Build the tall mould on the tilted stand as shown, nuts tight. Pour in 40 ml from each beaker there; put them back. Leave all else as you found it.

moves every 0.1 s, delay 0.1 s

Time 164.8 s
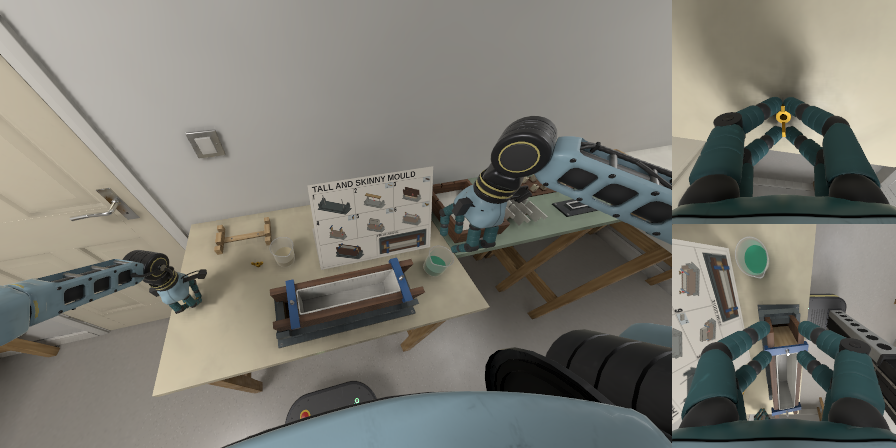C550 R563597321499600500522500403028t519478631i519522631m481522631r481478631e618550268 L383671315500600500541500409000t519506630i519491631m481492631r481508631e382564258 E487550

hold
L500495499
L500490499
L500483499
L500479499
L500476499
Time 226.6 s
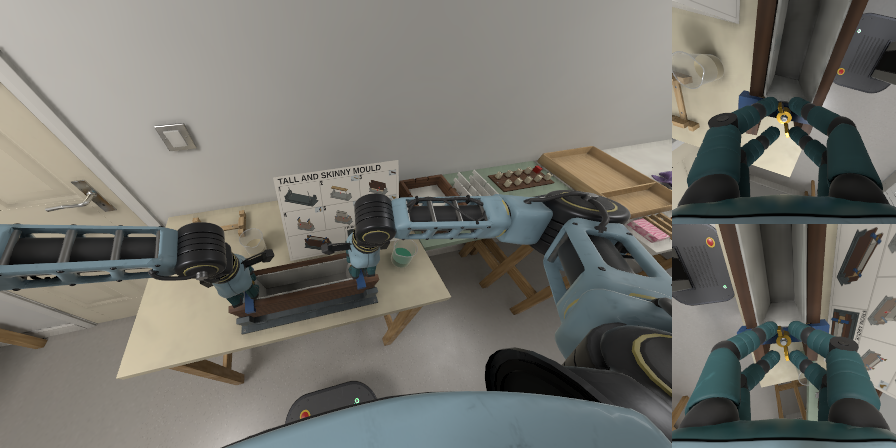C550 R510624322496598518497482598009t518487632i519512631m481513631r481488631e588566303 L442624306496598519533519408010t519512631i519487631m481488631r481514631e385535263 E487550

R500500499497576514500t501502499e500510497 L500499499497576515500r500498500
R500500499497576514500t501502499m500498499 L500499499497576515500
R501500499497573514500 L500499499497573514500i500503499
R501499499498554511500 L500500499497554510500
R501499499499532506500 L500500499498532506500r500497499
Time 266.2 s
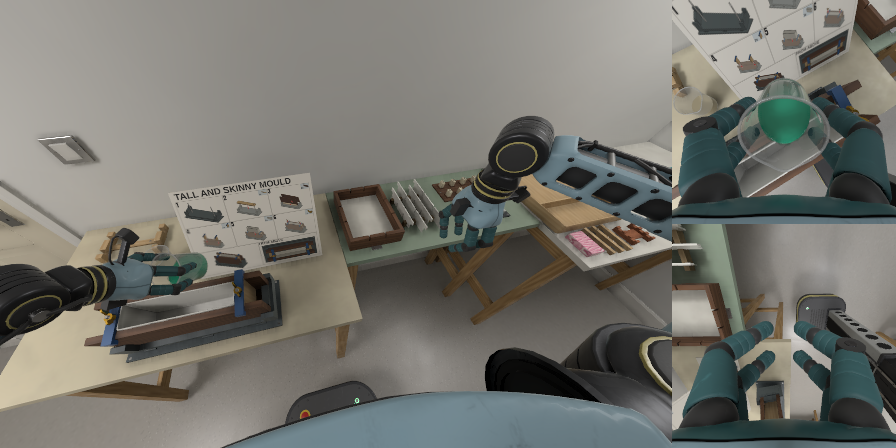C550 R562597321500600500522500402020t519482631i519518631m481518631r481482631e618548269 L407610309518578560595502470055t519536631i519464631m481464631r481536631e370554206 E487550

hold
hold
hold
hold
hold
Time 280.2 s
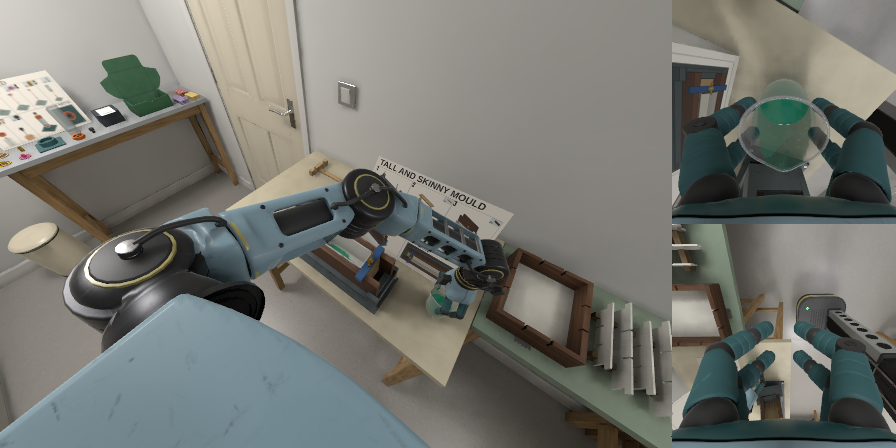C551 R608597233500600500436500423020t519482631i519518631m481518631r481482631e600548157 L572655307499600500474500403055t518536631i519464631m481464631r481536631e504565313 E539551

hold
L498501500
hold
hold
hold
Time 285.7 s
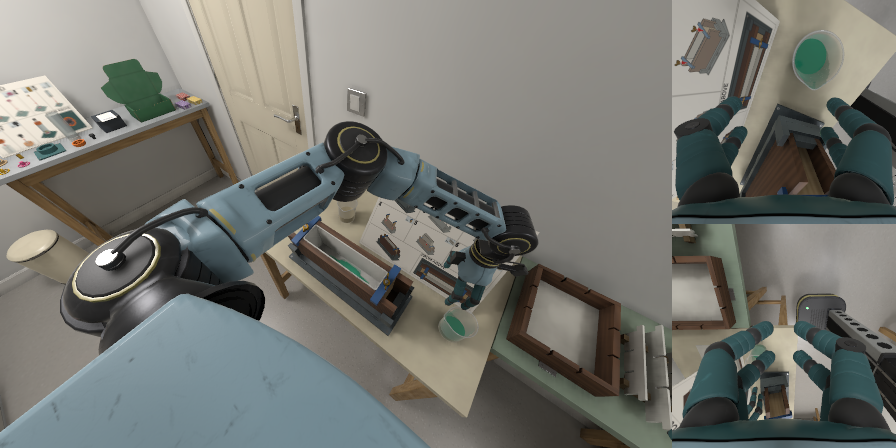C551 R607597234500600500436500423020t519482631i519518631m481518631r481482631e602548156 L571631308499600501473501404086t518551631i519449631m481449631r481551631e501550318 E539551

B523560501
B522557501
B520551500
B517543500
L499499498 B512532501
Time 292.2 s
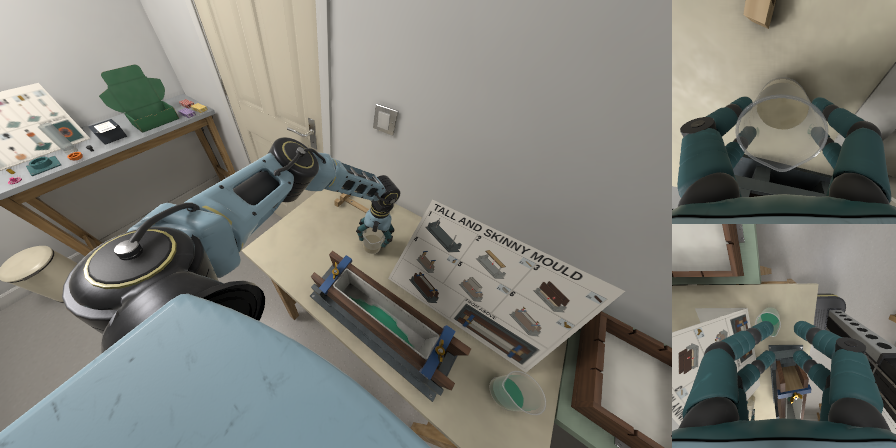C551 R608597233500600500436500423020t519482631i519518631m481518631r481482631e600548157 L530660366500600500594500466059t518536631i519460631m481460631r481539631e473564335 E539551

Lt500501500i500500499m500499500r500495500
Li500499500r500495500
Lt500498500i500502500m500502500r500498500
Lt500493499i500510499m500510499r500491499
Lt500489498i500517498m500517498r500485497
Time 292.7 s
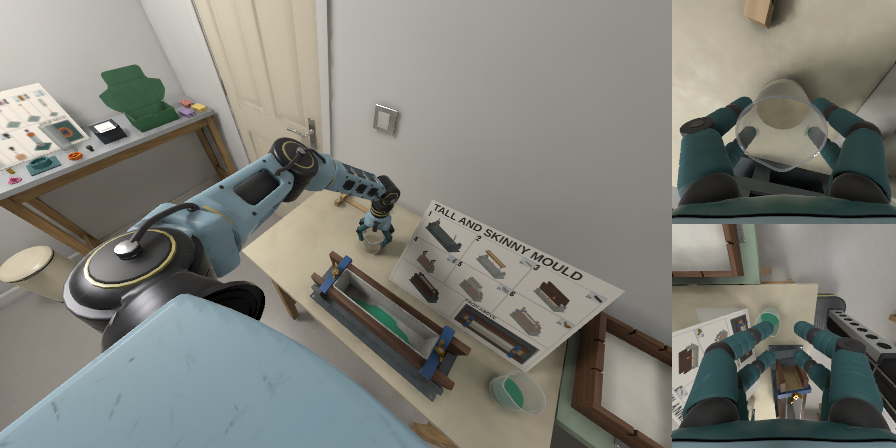C551 R608597233500600500436500423020t519482631i519518631m481518631r481482631e600548157 L530660366500600500594500466059t518536631i519461631m481460631r481536632e473564335 E539551

Lt500489498i500519497m500519497r500482496
hold
Lr500484497
hold
hold
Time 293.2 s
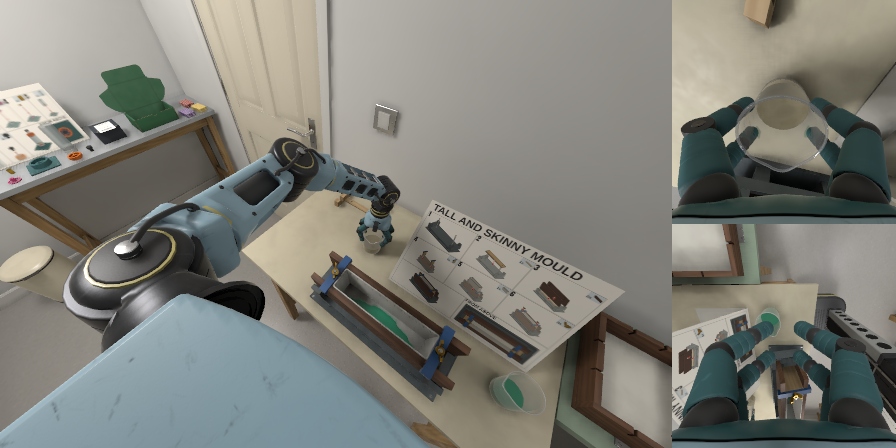C551 R608597233500600500436500423020t519482631i519518631m481518631r481482631e600548157 L530660366500600500594500466055t519534631i519462631m481462631r481534631e473564335 E539551

L499494500
L499489500
L499482500e498487503
L499478499
L498476499
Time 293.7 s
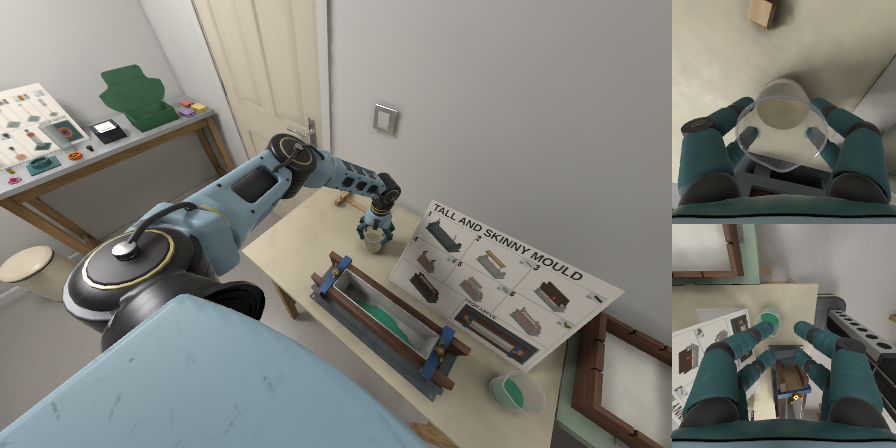C551 R608597233500600500436500423020t519482631i519518631m481518631r481482631e600548157 L530657366500600500594500466055t519534631i519462631m481462631r481534631e472563335 E539551

L498476499
L498482499
L499489499
hold
hold
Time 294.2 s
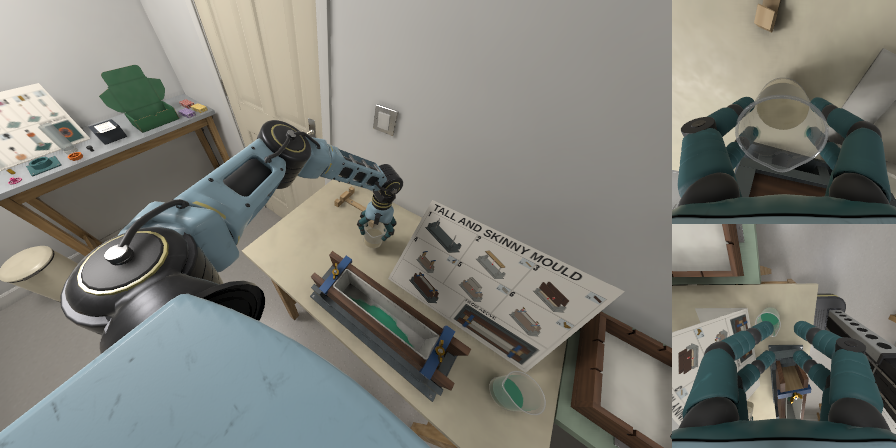C551 R608597233500600500436500423020t519482631i519518631m481518631r481482631e600548157 L530651366500600500594500466055t519534631i519462631m481462631r481534631e470557337 E539551

hold
B499501500
B495508499
B488518498
B483525498
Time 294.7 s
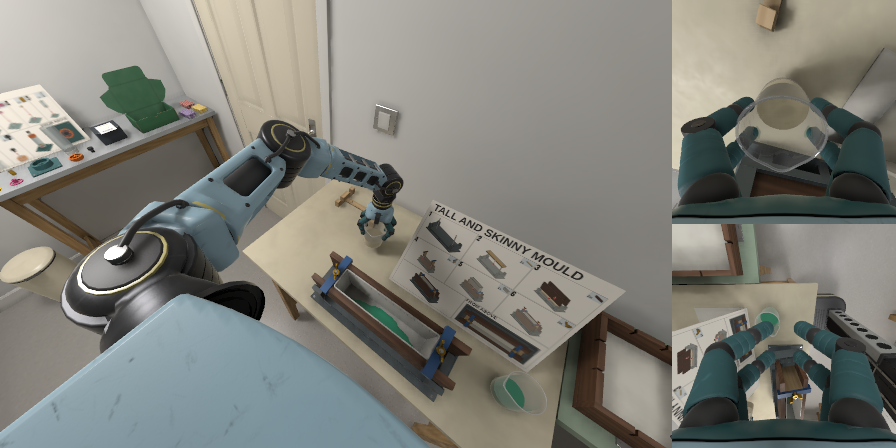C551 R607598233499600500436500423020t519482631i519518631m481518631r481482631e598548157 L529651366499600500594501466055t519534631i519462631m481462631r481534631e467557337 E539551

L493498500500499499500 B484524498
L495498500 B491514499
hold
hold
hold
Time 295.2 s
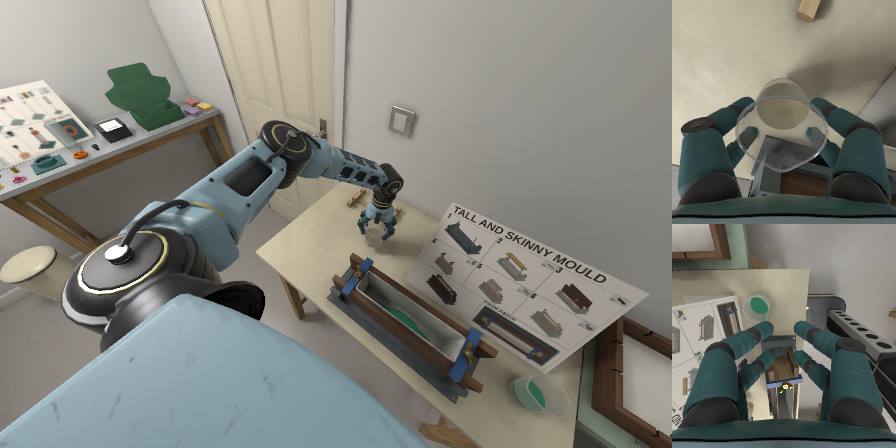C551 R609597233500600500436500423020t519482631i519518631m481518631r481482631e602548157 L531651366500600500594500467055t519534631i519462631m481462631r481534631e472558336 E539551

hold
hold
hold
hold
hold
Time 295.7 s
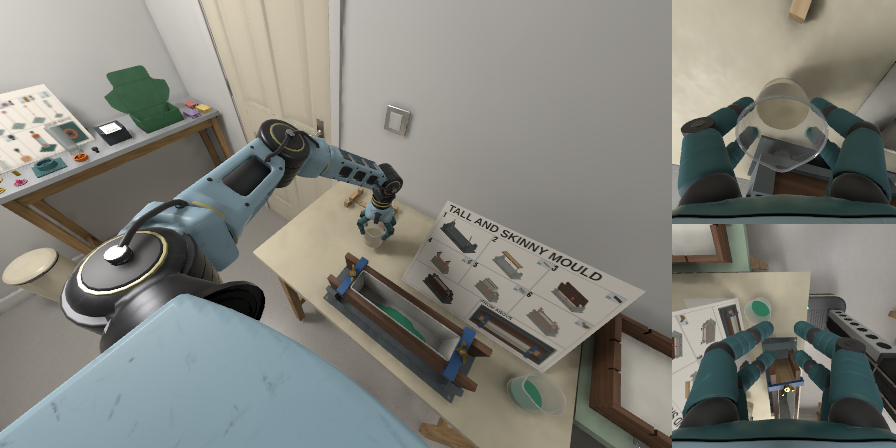C551 R608597233500600500436500423020t519482631i519518631m481518631r481482631e601548157 L530650366500600500594500467055t519534631i519462631m481462631r481534631e471557337 E539551

L502500499
hold
hold
hold
hold
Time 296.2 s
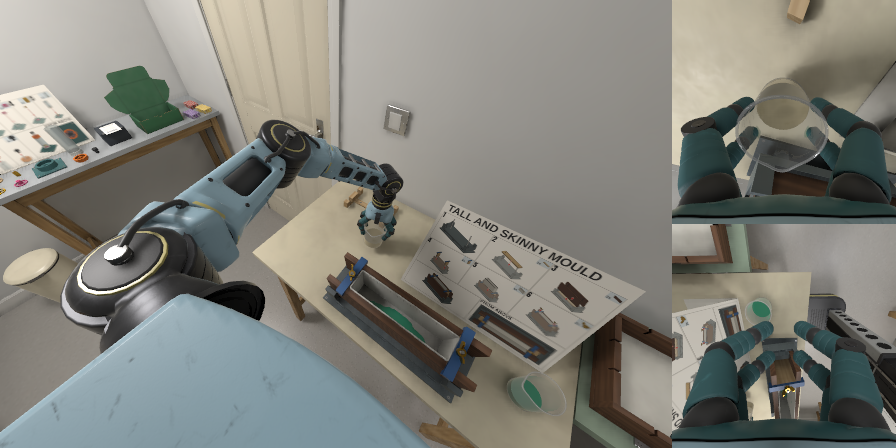C551 R608597233500600500436500423020t519482631i519518631m481518631r481482631e600548157 L530651366500600500594500467055t519534631i519462631m481462631r481534631e469557337 E539551

L498487499
L499474499
L500457499
L499445499
L499436499
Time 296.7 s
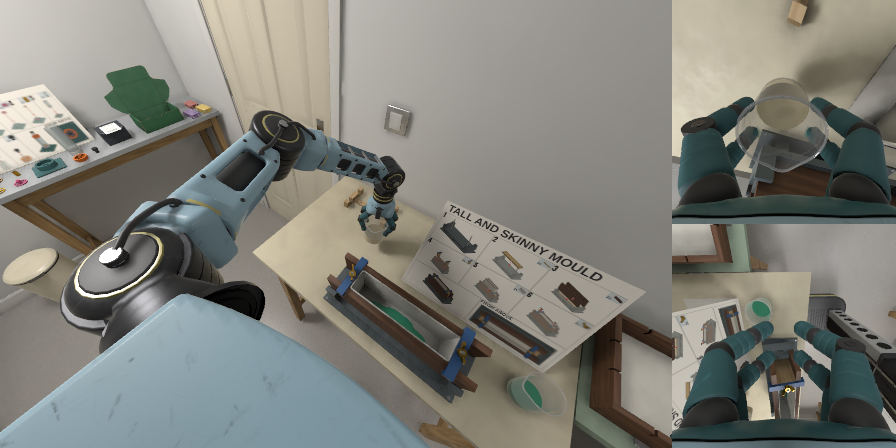C551 R608597233500600500436500423020t519482631i519518631m481518631r481482631e600548157 L530640365500600500594500467055t519534631i519462631m481462631r481534631e466551338 E539551

L498432499
L499430499
L500431496499502500500
L502436485499509501500e492471497
L504443472500516501500e493472496
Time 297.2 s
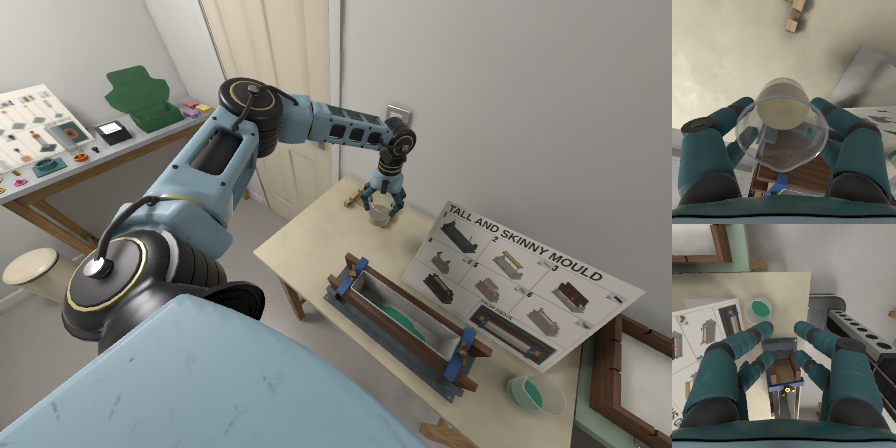C551 R608597233500600500436500423020t519482631i519518631m481518631r481482631e600548157 L530617365501600500594499466055t519534631i519462631m481462631r481534631e461542338 E539551

L506459455500526501500e495477496
L508474443500533501500e498484497
L509487436499537501500e502489497
L511494433499539500500
L511498431499540500500
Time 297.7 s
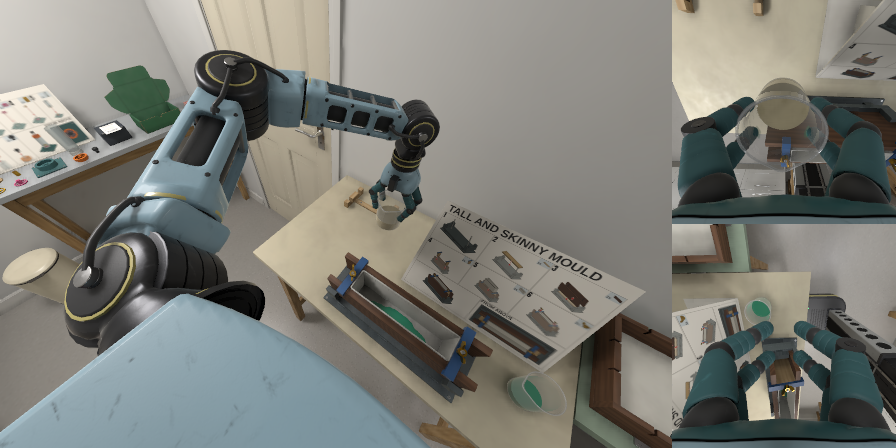C551 R608597233500600500436500423020t519482631i519518631m481518631r481482631e600548157 L533604347500600501576501435055t519534631i519462631m481462631r481534631e459533337 E539551

L511499430499541500500
L510500430499541500500
L511499430499541500500
L510500430499541500500
L511500430499541500500
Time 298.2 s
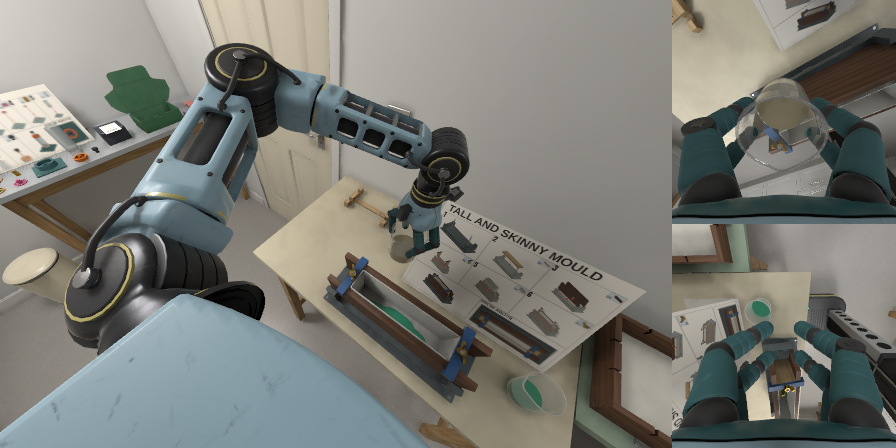C551 R608597233500600500436500423020t519482631i519518631m481518631r481482631e600548157 L538604318500600501526501404055t519534631i519462631m481462631r481534631e466531336 E539551

L510500430499541500500e535496489
L510501432500540500500
L509506438500536500500
L507512447499531498500
L505515463497521492500
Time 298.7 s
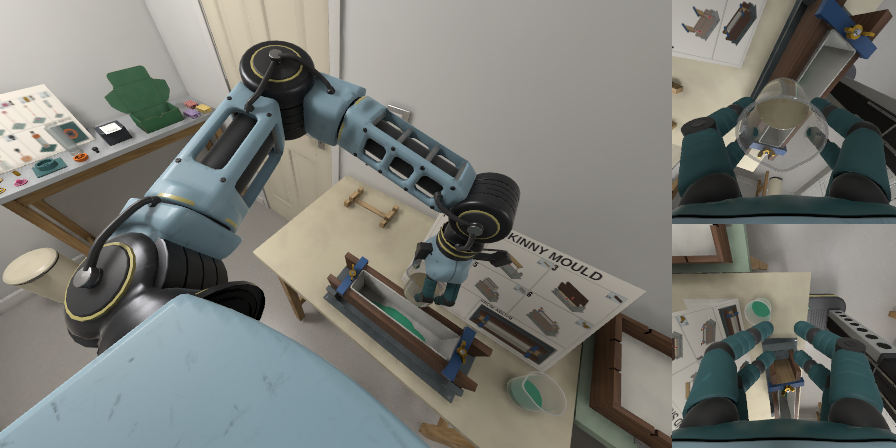C551 R608597233500600500436500423020t519482631i519518631m481518631r481482631e600548157 L543605294500600501476501403055t519534631i519463631m481462631r481534631e479530331 E539551

L502513480495512485500
L501509491493505480500
L499504498492502477500
L498501499491500476500
L498499499491500476500
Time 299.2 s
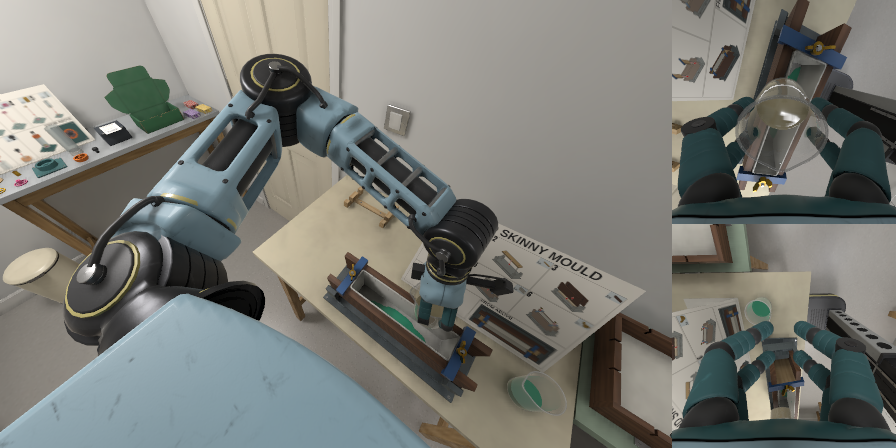C551 R608597233500600500436500423020t519482631i519518631m481518631r481482631e600548157 L544609288521598494466501406055t519534631i519463631m481462631r481534631e475533334 E539551

L498498499491500476500
L498498499491500476500
L497499500491500476500e457520507
L496500500492500478500
L496500500494500484500
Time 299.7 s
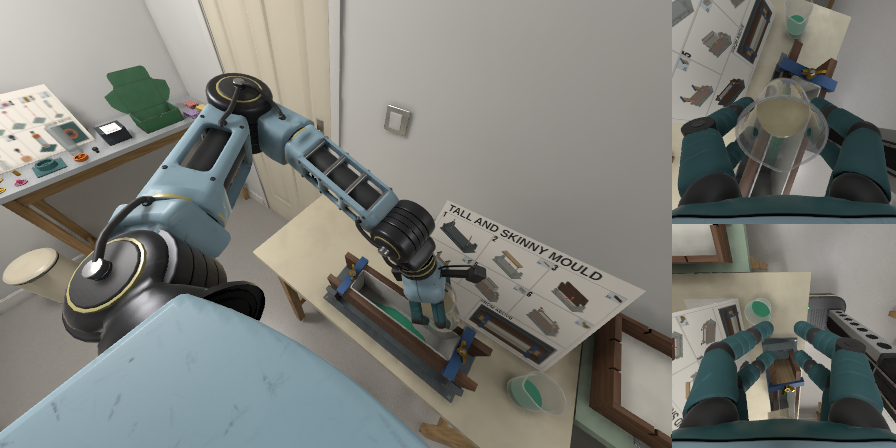C551 R608597233500600500436500423020t519482631i519518631m481518631r481482631e600548157 L545609288553583482467501406055t519534631i519463631m481462631r481534631e455542339 E539551

hold
hold
hold
L499499499500500499500
hold
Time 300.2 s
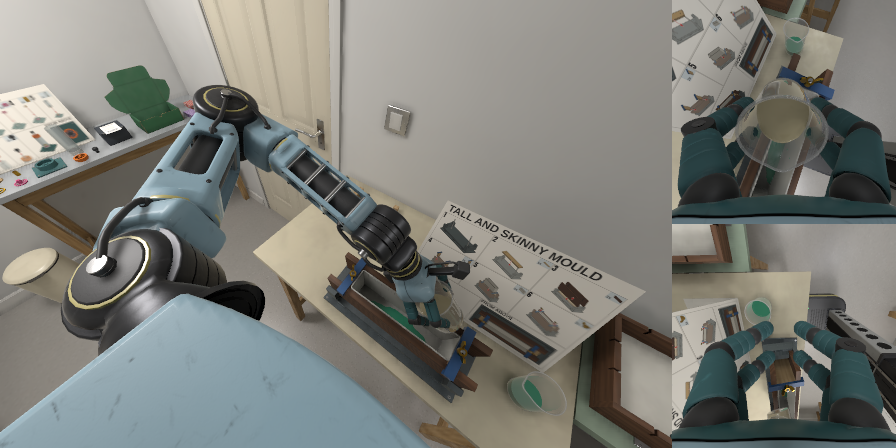C551 R608597233500600500436500423020t519482631i519518631m481518631r481482631e600548157 L545609288559578480467501406055t519534631i519463631m481462631r481534631e451544339 E539551

hold
hold
hold
hold
hold
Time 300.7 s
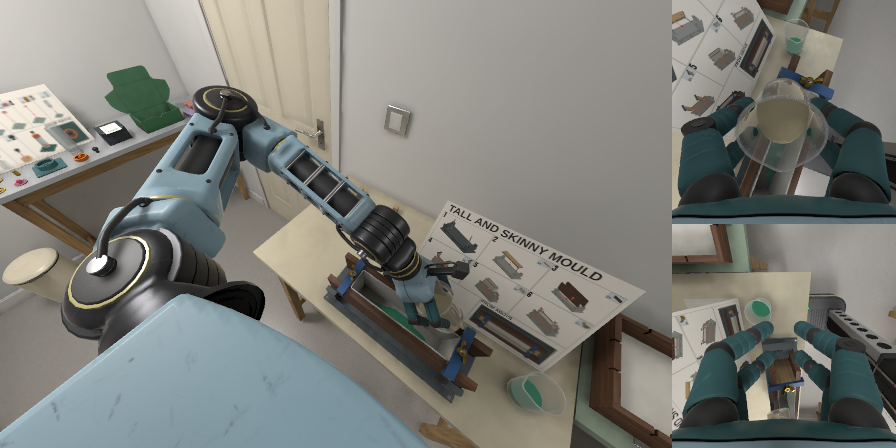C551 R608597233500600500436500423020t519482631i519518631m481518631r481482631e601548157 L545609288559578480467501406055t519534631i519463631m481462631r481534631e451544339 E539551

hold
hold
hold
hold
hold
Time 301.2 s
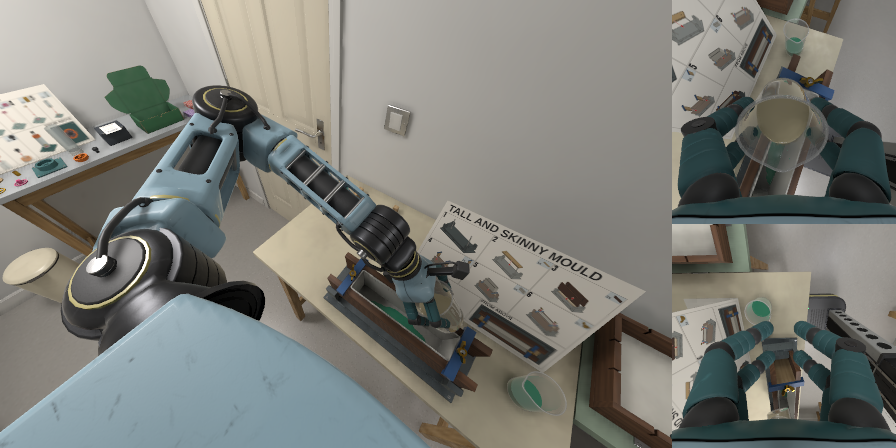C551 R608597233500600500436500423020t519482631i519518631m481518631r481482631e600548157 L545609288559578480467501406055t519534631i519463631m481462631r481534631e451544339 E539551

hold
hold
hold
hold
hold
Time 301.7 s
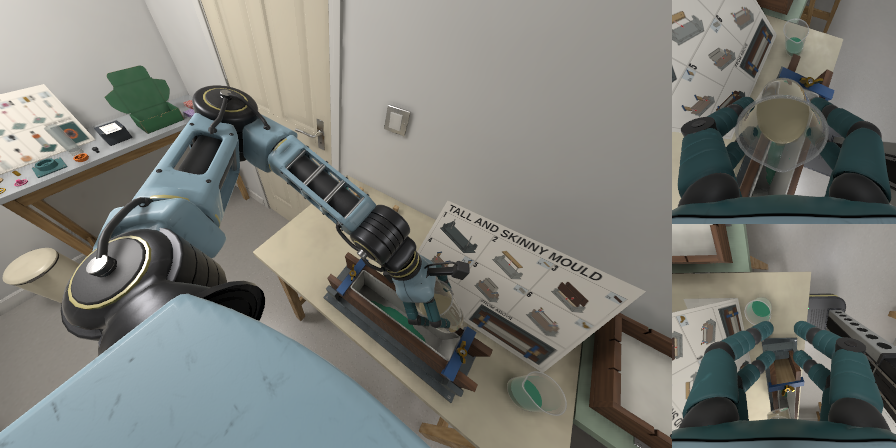C551 R608597233500600500436500423020t519482631i519518631m481518631r481482631e600548157 L545609288559578480467501406055t519534631i519463631m481462631r481534631e451544339 E539551

hold
hold
hold
hold
L499501500499500496500
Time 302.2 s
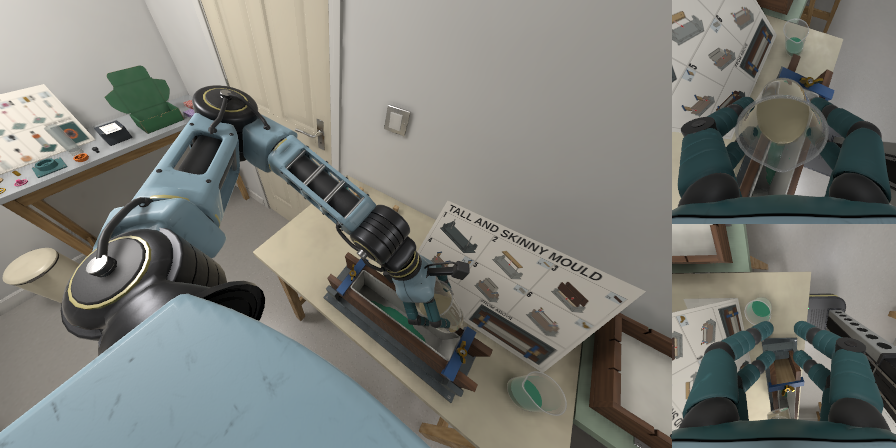C551 R608597233500600500436500423020t519482631i519518631m481518631r481482631e600548157 L545609288559578480467501406055t519534631i519463631m481462631r481534631e451544339 E539551

L498502501497501492500
L497503501496501488500
L496504501495500487500
L495504500495500487500
L495504500495500487500
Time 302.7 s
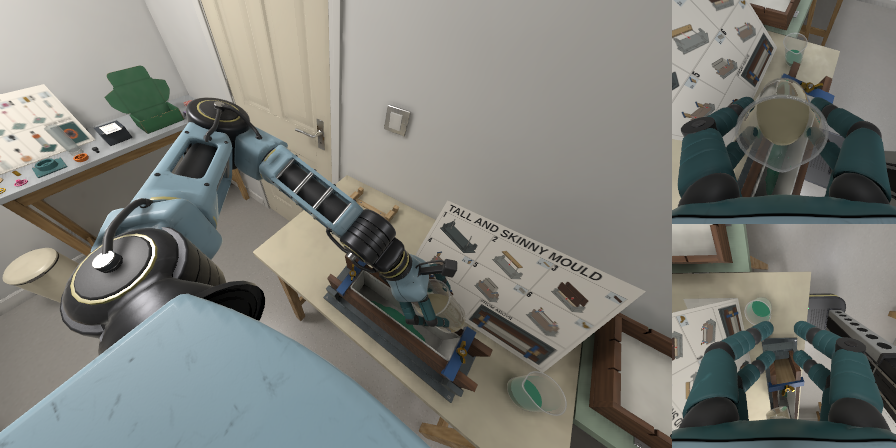C551 R608597233500600500436500423020t519482631i519518631m481518631r481482631e600548157 L545610288568570477466501406055t519534631i519463631m481462631r481534631e446549339 E539551

L496503500496500486500
L496503501496500486500
L496503501495500486500
L495504501495500487500
L495504500495500487500
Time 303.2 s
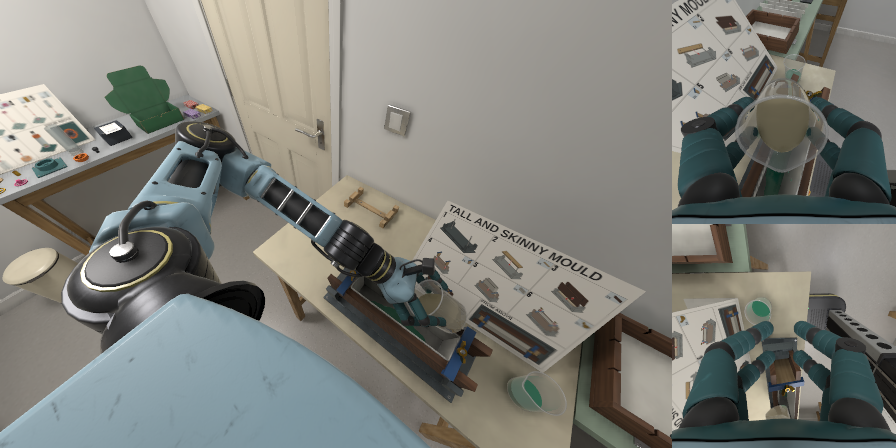C551 R608597233500600500436500423020t519482631i519518631m481518631r481482631e601548157 L544611289579555472466501406055t519534631i519463631m481462631r481534631e436557337 E539551

L495505500495500487500e475528487
L495504501496500486500e476530484
L495504501496500487500e477529483
L495503501497500490500
hold
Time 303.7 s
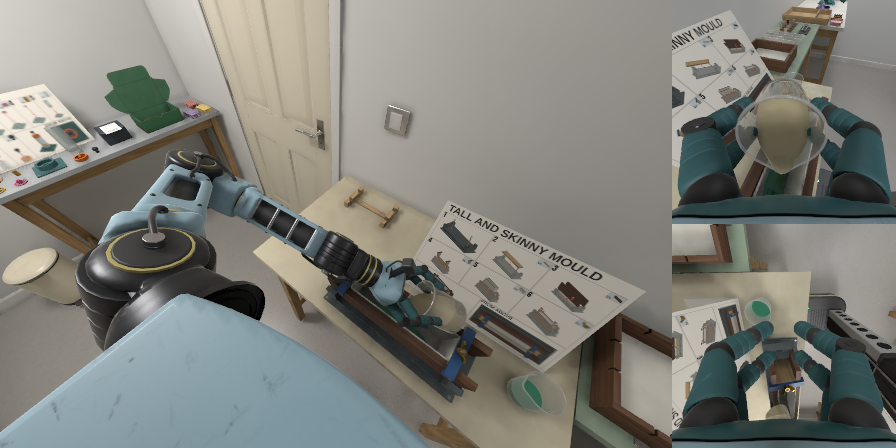C551 R608597233500600500436500423020t519482631i519518631m481518631r481482631e601548157 L543612289587538469466501406055t519534631i519463631m481462631r481534631e426569331 E539551

hold
L499500500
hold
hold
hold
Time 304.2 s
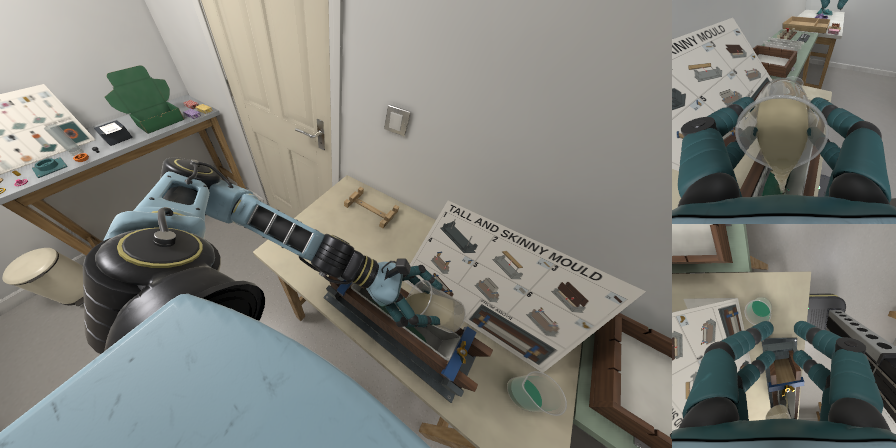C551 R608597233500600500436500423020t519482631i519518631m481518631r481482631e601548157 L543612289588536469466501406055t519534631i519463631m481462631r481534631e425570330 E539551

hold
hold
L499500499
hold
hold
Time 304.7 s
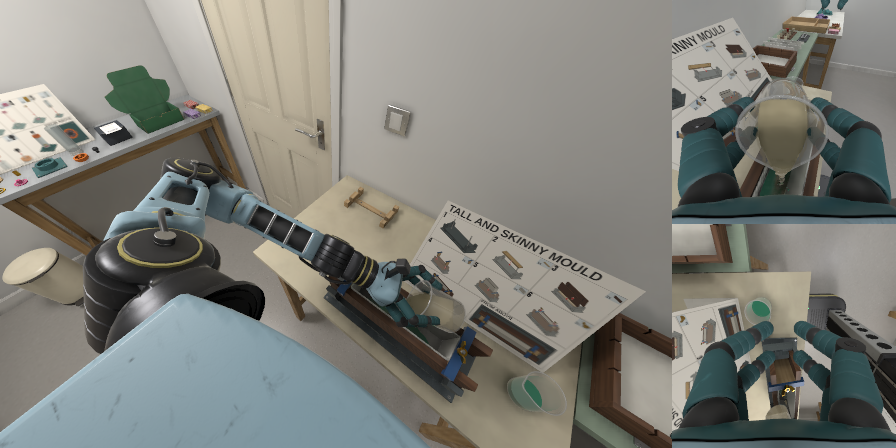C551 R608597233500600500436500423020t519482631i519518631m481518631r481482631e601548157 L543612289588536469466501406055t519534631i519463631m481462631r481534631e425571330 E539551

hold
hold
hold
hold
Li501518497m501517497r501484497
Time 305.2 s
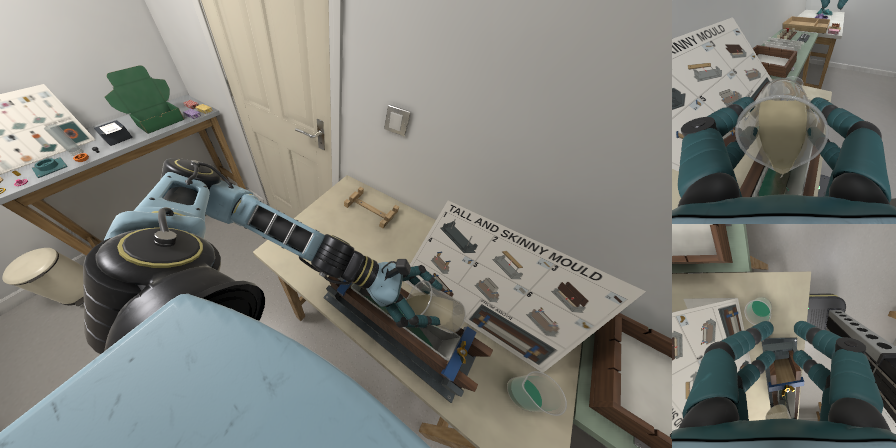C551 R608597233500600500436500423020t519482631i519518631m481518631r481482631e601548157 L543612289588536469466501406055t519534631i519463631m481462631r481534631e425571330 E539551

Li501518497m501517497r501484497
Li501518497m501517497r501484497
Li501517497m501517497r501484497
Li501517497m501517497r501484497
Li501517497m501517497r501484497
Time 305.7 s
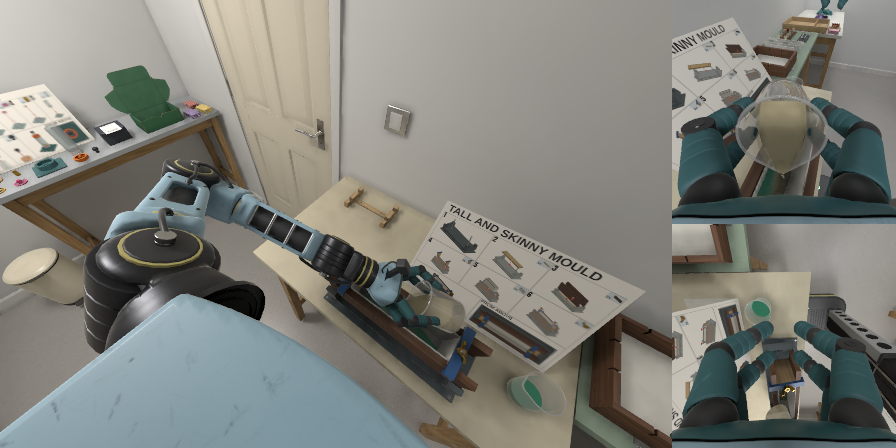C551 R608597233500600500436500423020t519482631i519518631m481518631r481482631e601548157 L543612289588536469466501406055t519534631i519463631m481463631r481534631e425571330 E539551

Li501517497m501517497r501484497
Li501517497m501517497r501484497
Li501517497m501517497r501484497
Li501517497m501517497r501484497
Li501517497m501517497r501484497
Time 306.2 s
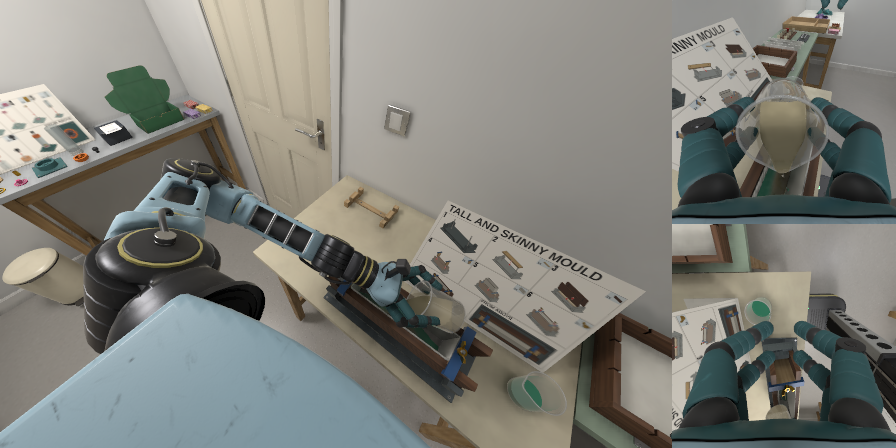C551 R608597233500600500436500423020t519482631i519518631m481518631r481482631e601548157 L543612289588536469466501406055t519534631i519463631m481463631r481535631e425571330 E539551

L499499499501500501500i501517498m501517498r501484498
L501496498503500507500i501517498m501517498r501484497
L503494498505500514500i501517498m501517498r501484497e519482513
L505492498507500519500i501517497m501517497r501483497e527476517
L505492497508500522500i501517497m501517497r501483497e532476517
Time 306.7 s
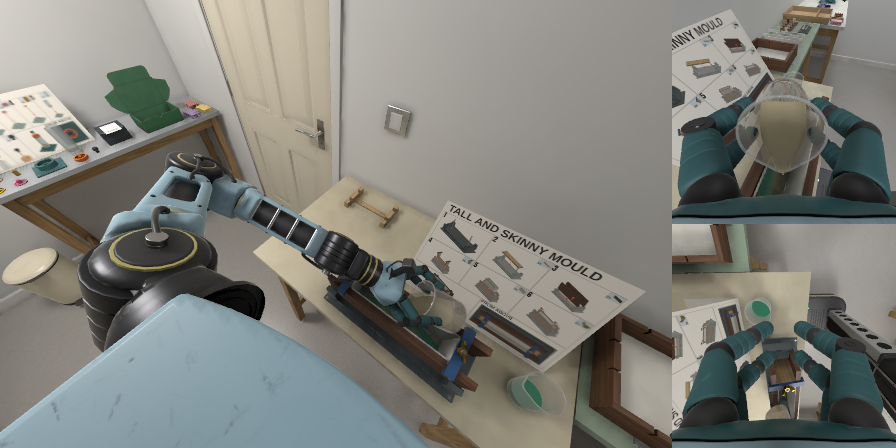C551 R608597233500600500436500423020t519482631i519518631m481518631r481482631e601548157 L544612289584546471467501406055t519534631i519463631m481463631r481535631e430567333 E539551

L504492497508500523500i501517497m501517497r501484497e537474516
L503492496508500524500i501517497m501517497r501484497e540473515
L502493497508500524500i501517497m501517497r501483497
L501493497509500524500i501517498m501517498r501483497
L501494498509500524500i501517498m501517498r501483497
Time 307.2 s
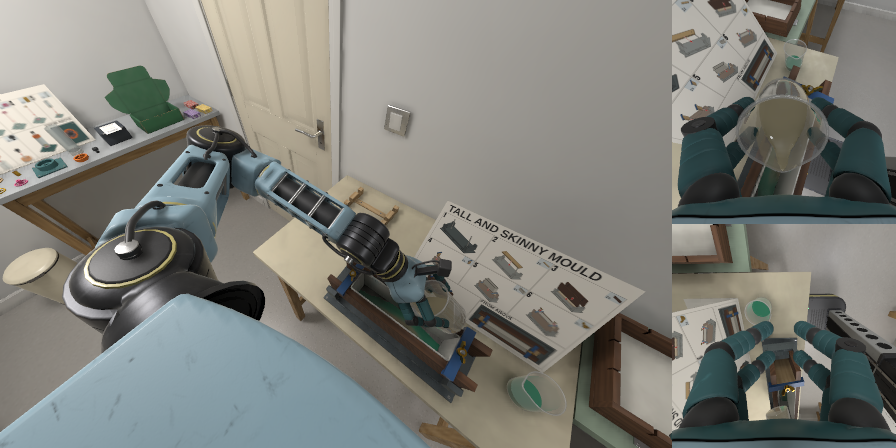C551 R608597233500600500436500423020t519482631i519518631m481518631r481482631e601548157 L545610288565572477467500406055t519534631i519463631m481463631r481535631e444557339 E539551

L501495498509500524500i502517498m502517498r502483497
L501497499508500523500i502517497m502517497r502484497
L500498499508500523500i502517497m502517497r502484497
L499499499508500523500i502517497m502517497r502484497
L499500499509500523500i502517497m502517497r502483497
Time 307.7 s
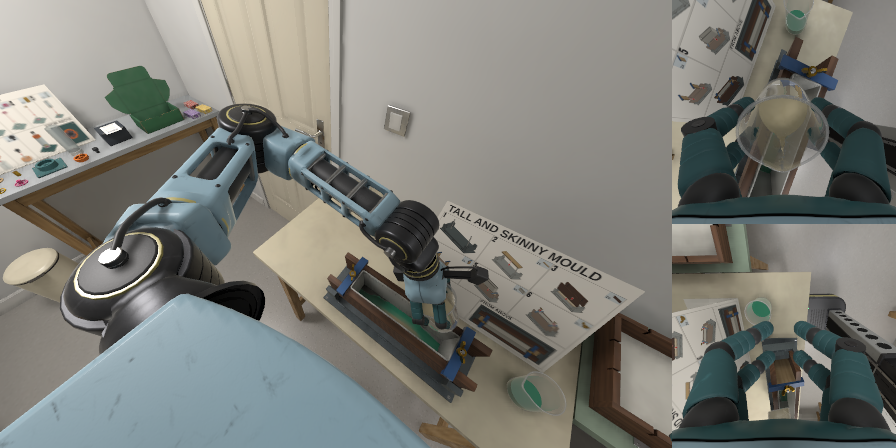C551 R608597233500600500436500423020t519482631i519518631m481518631r481482631e600548157 L545609288542590485466500406055t519534631i519463631m481463631r481535631e458551339 E539551

L498501499509500524500i502517497m502517497r502483497
L498501500509500524500i502517497m502517498r502483497e545484487
L497501500508500523500i502517497m502517498r502483497
L497502500508500522500i502517497m502517497r502483497
L497501500506500516500i502517497m502517497r502484497
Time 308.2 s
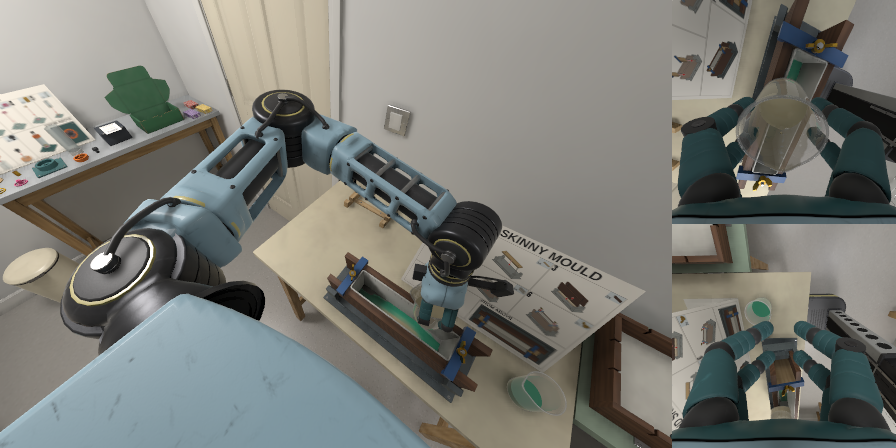C551 R608597233500600500436500423020t519482631i519518631m481518631r481482631e600548157 L544610288512599496466500406055t519534631i519463631m481463631r481535631e475544336 E539551

L497500500i502517497m502517497r502484497
Li502517497m502517497r502483497
Li502517497m502517497r502483497
Li502517497m502517497r502483497
Li502517497m502517497r502483497
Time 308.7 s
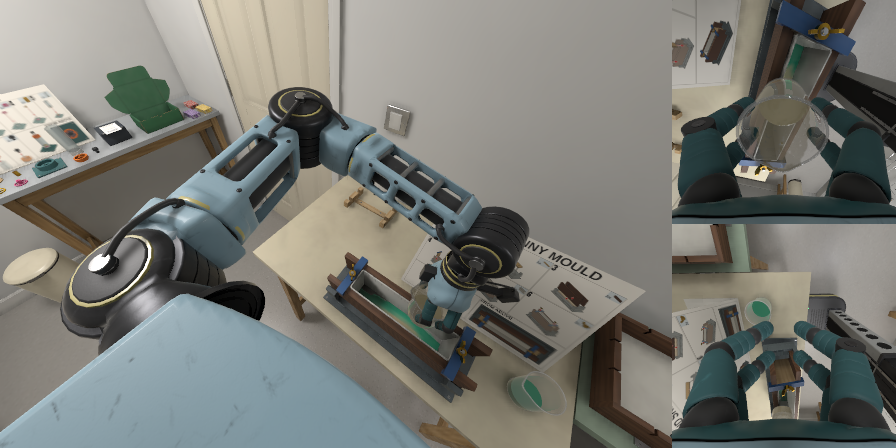C551 R608597233500600500436500423020t519482631i519518631m481518631r481482631e600548157 L544610289500600500466501406055t519534631i519463631m481463631r481535631e482543333 E539551

Li502517497m502516497r502483497
Li502517497m502516497r502483497
Li502517497m502517498r502483497
Li502517497m502517498r502484497
Li502517497m502517498r502484497
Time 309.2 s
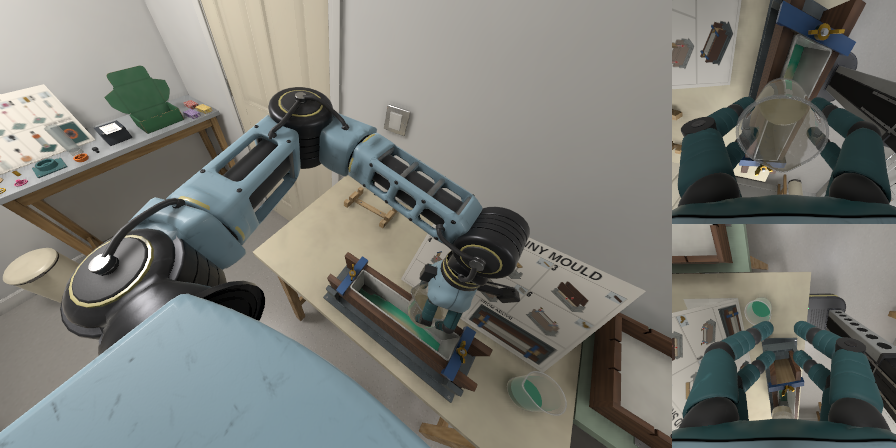C551 R608597233500600500436500423020t519482631i519518631m481518631r481482631e600548157 L544610289501600501466501406055t519534631i519463631m481463631r481535631e482543333 E539551

Li502517497m502517498r502483497
Li502517497m502517497r502483497
L499498499i502517497m502517497r502483497
L499492499i502517497m502517497r502484497
L498486500i502517497m502517498r502483497
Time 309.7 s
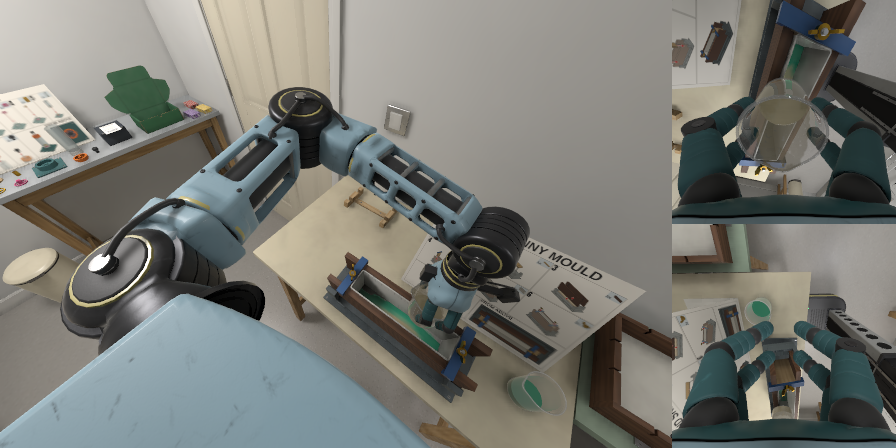C551 R608597233500600500436500423020t519482631i519518631m481518631r481482631e600548157 L544610288501600500466501406055t519534631i519463631m481463631r481535631e482542333 E539551

L498487500i502517497m502517498r502483497
L498491500i502517497m502517498r502483497
Li502517497m502517497r502484497
Li502517497m502517497r502484497
Li502517497m502517497r502483497
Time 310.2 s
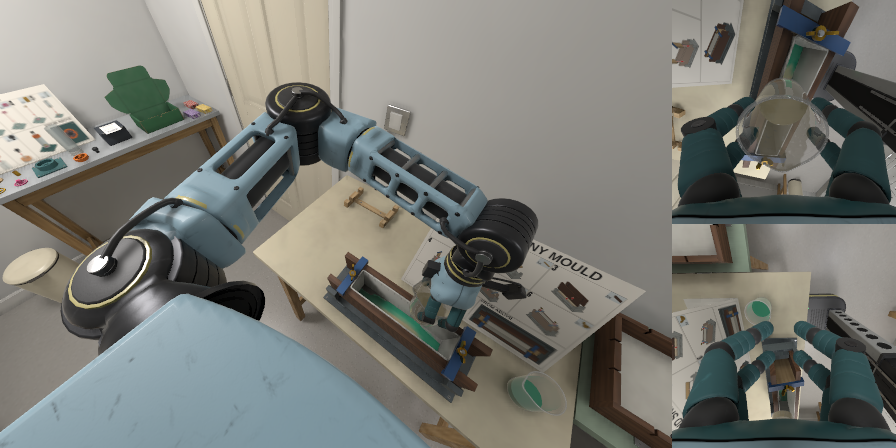C551 R608597233500600500436500423020t519482631i519518631m481518631r481482631e600548157 L544607289501600500466501406055t519534631i519463631m481463631r481535631e482541333 E539551

Li502517497m502517497r502483497
Lt499490499i502517497m502517497r502483497
Li502517497m502517497r502483497
Li502517497m502517497r502483497
L498499508500496500500i502517498m502516498r502484498
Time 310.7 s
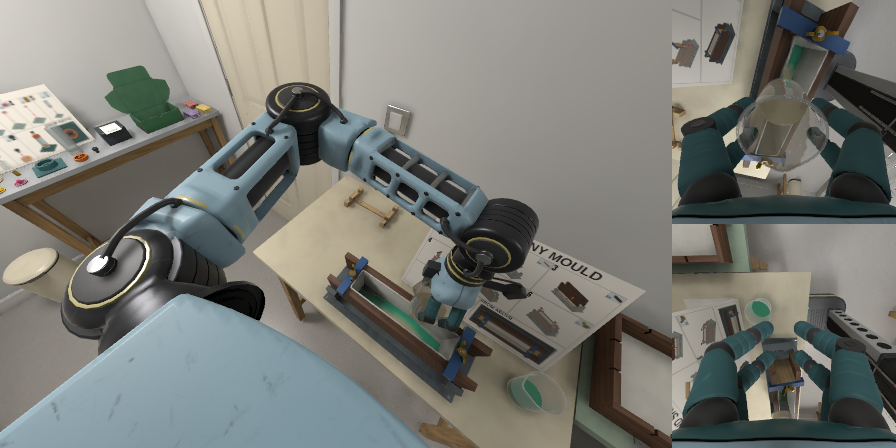C551 R608597233500600500436500423020t519482631i519518631m481518631r481482631e600548157 L544607289501600500466501406055t518535631i519463631m481463631r481535631e482541333 E539551

L497499519500489500500i502517498m502516498r502484498
L497500535500479500500i502517498m502516498r502483497
L496500548500471500500i502517498m502516498r502483497
L495500558500465500500i502517498m502516498r502483497
L495499563500462500500i502517497m502516498r502483497
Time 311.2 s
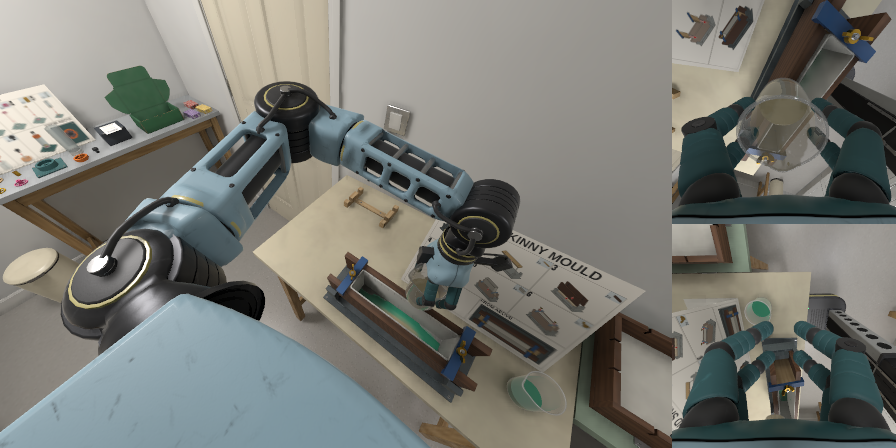C551 R608597233500600500436500423020t519482631i519518631m481518631r481482631e600548157 L543607299500600500487500401055t518535631i519463631m481463631r481535631e477541335 E539551

L495499565500461500500i502517497m502516498r502483497
L495499565500461500500i502517497m502516498r502483497e480498505
L495499565501461500500i502517498m502516498r502483497
L495499566501461500500i502516498m502516498r502483497
L495499566501460500500i502516498m502516498r502483497
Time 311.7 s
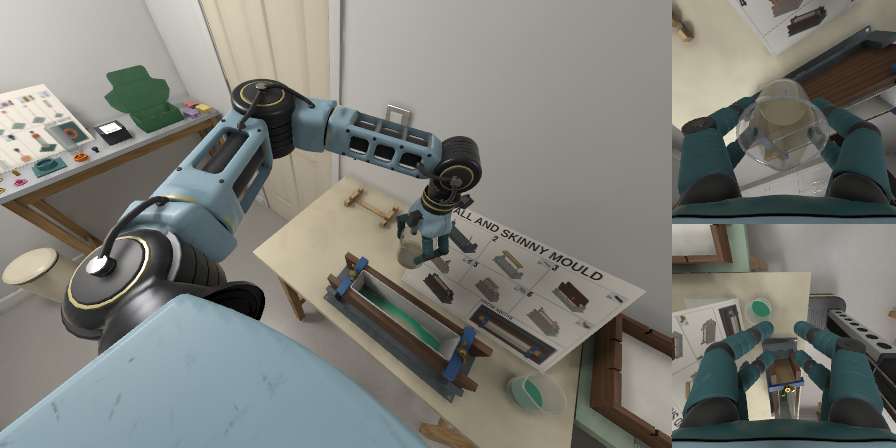C551 R608597233500600500436500423020t519482631i519518631m481518631r481482631e600548157 L542606324500600500539500408055t518535631i519463631m481463631r481535631e468541337 E539551

L495499566501460500500i502517497m502517498r502483497
L495500566501460500500i502517497m502517498r502483497
L495501566501461500500i502517497m502517498r502483497
L495509562501463499500i502517498m502516498r502483497
L496520557501466499500i502516498m502516498r502483497
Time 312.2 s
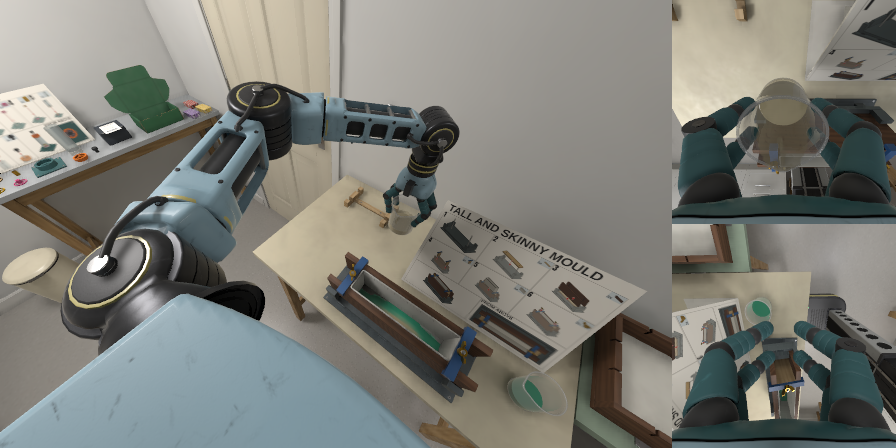C551 R608596233500600500436500423020t519482631i519518631m481518631r481482631e600548157 L541606350500600499580500440055t518535631i519463631m481463631r481535631e466542338 E539551

L496536543501473500500i502516498m502516498r502483497
L497549528501482500500i502517497m502516498r502483497
L498558514i502517497m502516498r502483497
L499563505i502517497m502516498r502483497
L499565501i502517498m502516498r502483497
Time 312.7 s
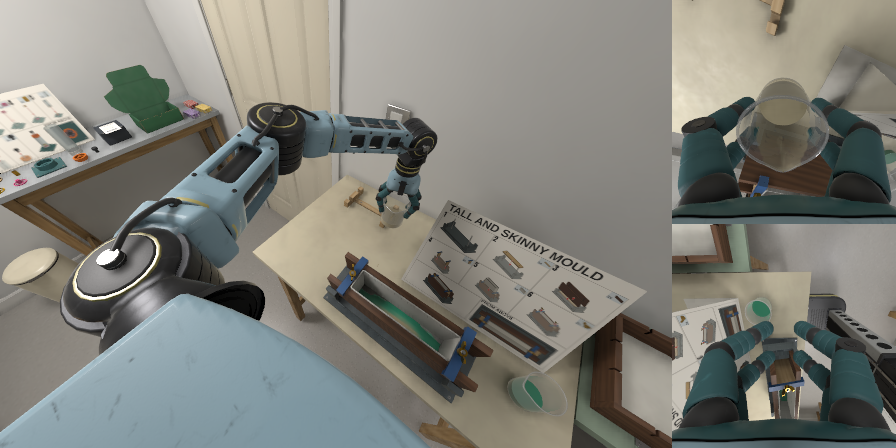C551 R608596233500600500436500423020t519482631i519518631m481518631r481482631e600548157 L541622364500600499594500466055t518535631i519463631m481463631r481535631e470550337 E539551

L499566499i502517498m502516498r502483497
L499565498i502517498m502516498r502483497
L499563498i502517497m502516498r502483497
L499555498i502517497m502516498r502483497
L499546497i502517497m502516498r502483497
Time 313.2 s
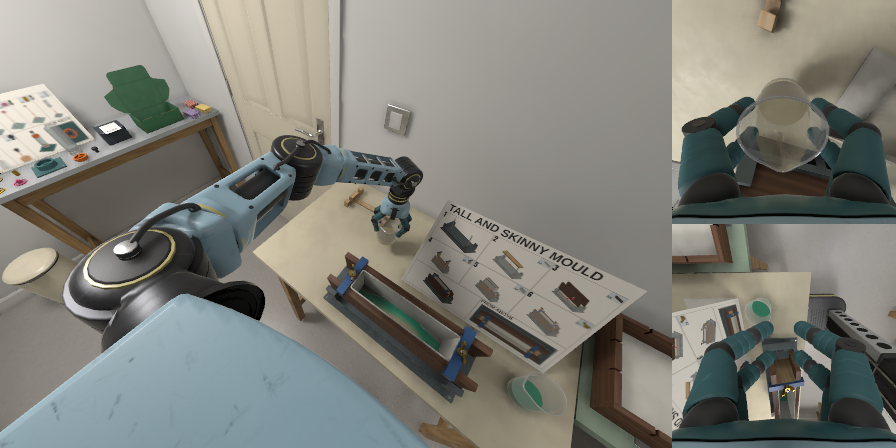C551 R608596233500600500436500423020t519482631i519518631m481518631r481482631e600548157 L540649365499600499594500467055t518535631i519463631m481463631r481535631e477565333 E539551

L499531497i502517497m502516498r502483497
Li502517497m502516498r502483497
L499507498i502517497m502516498r502483497
Li501517497m502516498r502483497
Li501517497m501516498r501483497
